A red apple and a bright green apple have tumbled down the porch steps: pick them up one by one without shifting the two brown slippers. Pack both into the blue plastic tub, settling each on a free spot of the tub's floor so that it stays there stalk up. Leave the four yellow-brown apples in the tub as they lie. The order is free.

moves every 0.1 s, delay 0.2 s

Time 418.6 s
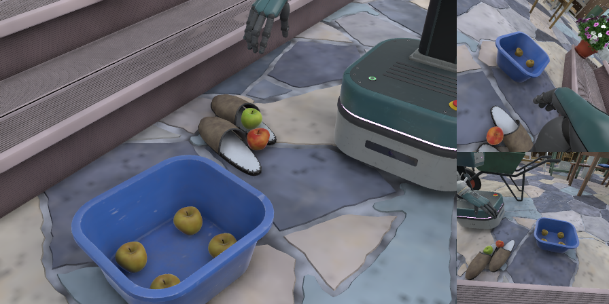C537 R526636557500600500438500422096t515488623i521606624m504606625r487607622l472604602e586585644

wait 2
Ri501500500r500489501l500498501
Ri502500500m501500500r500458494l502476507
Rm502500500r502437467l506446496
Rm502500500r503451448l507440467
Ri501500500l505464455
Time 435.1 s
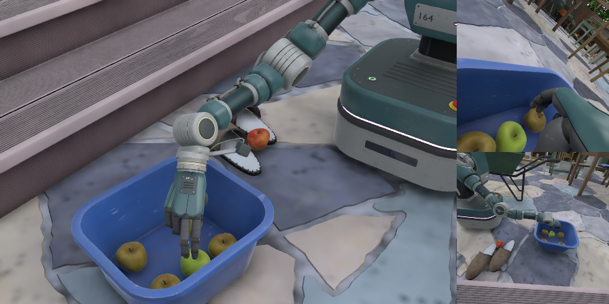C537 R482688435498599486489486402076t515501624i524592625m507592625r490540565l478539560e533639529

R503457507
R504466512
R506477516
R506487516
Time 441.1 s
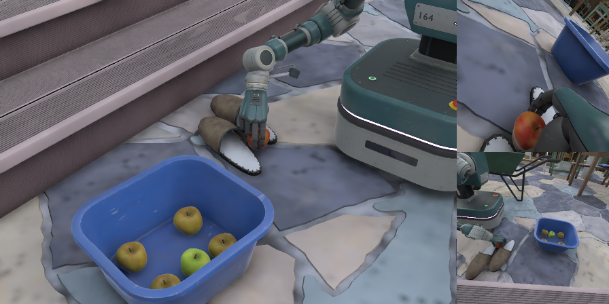C537 R520708551500600500487500401058t515506625i524581625m506579625r490540566l478539560e583647624

Rt500518498i500488499m500490498r500500497
Rm500488498r500500497l501500497
Rr500500497
Rt501518498m500490498r500500497l500500498
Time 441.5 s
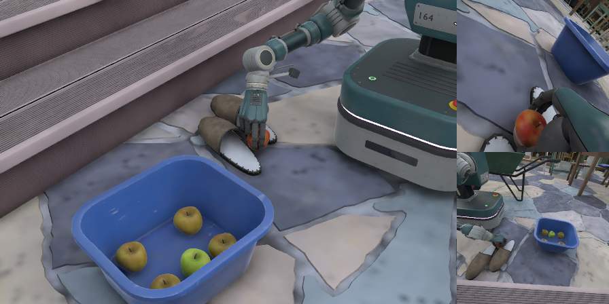C537 R520708551500600500487500401055t515511624i524581625m506580625r490540562l479539556e583647624

R500498500r500501497l500500498
R500488500e501499501
R500475500r499501498l500501498e500496504
R500463499
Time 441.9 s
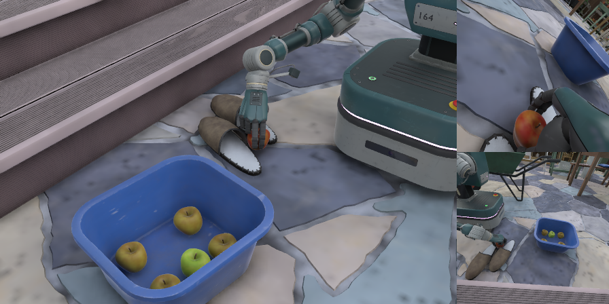C537 R520708551500600500487500401054t515511624i524581625m507579625r491541558l479539553e583647624

R499454497500502500500
R494451489500506500500r500501499l500501499
R489452478500510500500
R483459468500513500500
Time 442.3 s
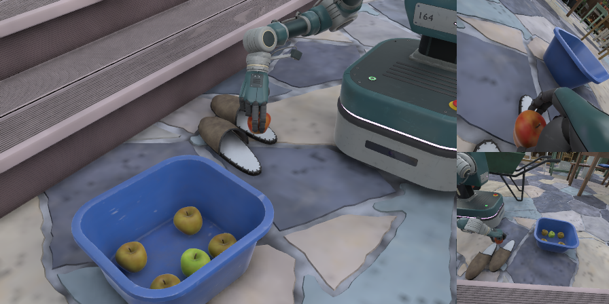C537 R520691550500600500485500401054t515511624i524581625m507579625r490541557l479540552e582644627

R480467460500514500500
R478473456500516500500e457513469
R476477454500517500500e457514463
R475480452500518500500e458513457
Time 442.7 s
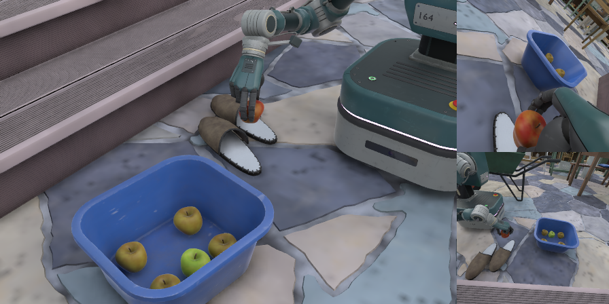C537 R512675535500600500467500406054t515511624i524581625m507579625r490542556l478541551e569646622

R475482452500518500500
R475483451499519501500
R475485451499519501500
R475487450499519501500
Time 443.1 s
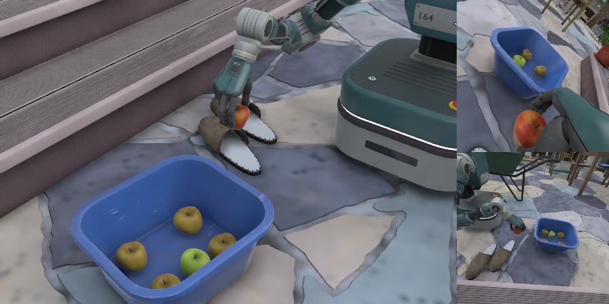C537 R502668515501600501444501417054t515511624i524581625m507579625r490542556l478541551e551651604

R475489450499519501500
R475491450499519501500
R475492450499518501500
R474494449500517501500
